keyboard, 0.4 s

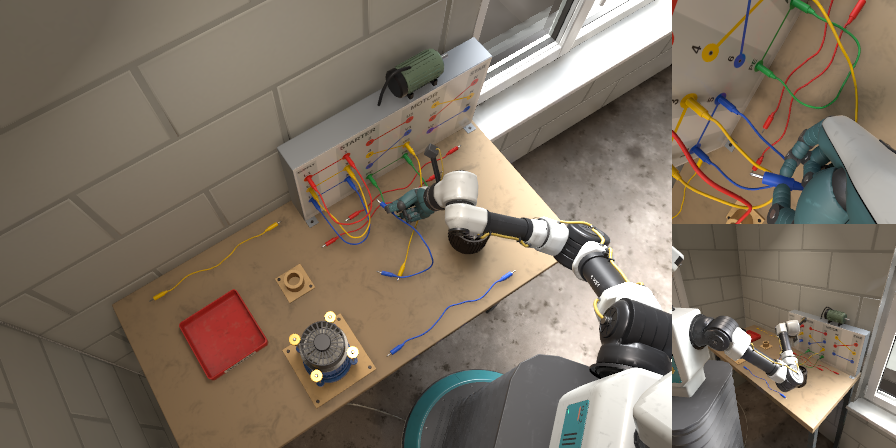R 61 1237 558, -90 38 -21, 23 83 51, 1, tips 18 34 107, 19 56 108, 6 45 63, -10 43 56, -22 42 51. Base. Camera 1418, -4 92 39, 100 5 0

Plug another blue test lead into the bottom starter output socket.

> a1 f59 w74 k5 e16 l6 x1 thumb 0 5 -2 index 0 -4 -2
